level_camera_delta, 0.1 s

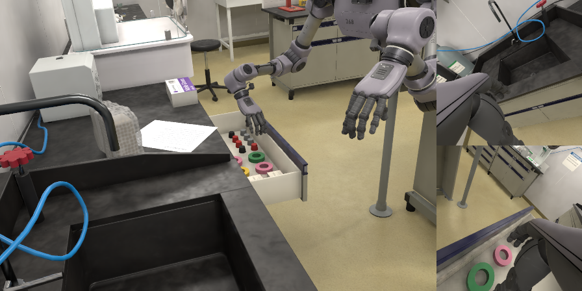R 94 716 1585, 0 100 0, 55 0 -83, 88, tips 15 -5 125, 25 98 126, 5 98 125, -15 98 122, -39 97 106. L 299 387 832, 0 100 0, 83 0 55, 96, tips 15 12 123, 26 -105 124, 5 -106 125, -16 -106 122, -40 -102 103. Base. Camera 1437, -4 44 89, 100 9 0

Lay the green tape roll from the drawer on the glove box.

R500546500500500501498t500500499i500498500m500499500r500499500l499502499 L500500500500500500500 B500500500
